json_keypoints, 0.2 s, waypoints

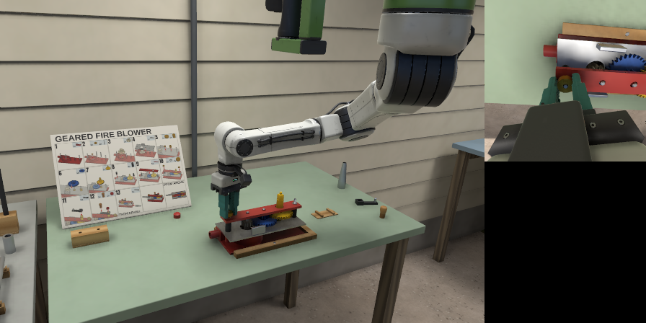R 739 172 107, 0 0 -100, 28 -96 0, 24. Base. Camera -155 572 609, 85 -41 -33, -43 -90 4
{"arm": {"points": [739.1, 172.0, 227.1, 732.7, 193.2, 107.1, 745.0, 150.8, 107.1]}, "base": [0.0, 0.0, 0.000]}

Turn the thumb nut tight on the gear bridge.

{"arm": {"points": [739.3, 172.0, 226.7, 737.8, 189.1, 106.7, 740.3, 155.1, 106.7]}, "base": [0.0, -0.1, 0.000]}
